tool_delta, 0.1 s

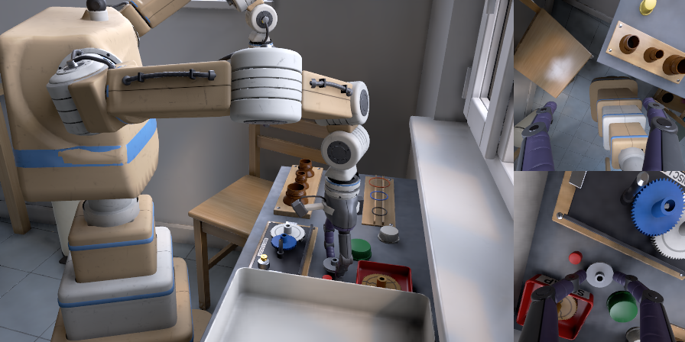R 146 533 720, 0 100 0, -15 0 99, 38, tips 0 -27 146, 0 27 147. L 9 389 1165, 0 100 0, 19 0 -98, 126, tips 0 75 146, 0 -74 147. Base. Camera 1311, 0 43 90, 100 0 0

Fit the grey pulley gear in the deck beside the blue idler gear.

R500500500500500500484t500513496i500480493 L500500500500500500500 B500500500
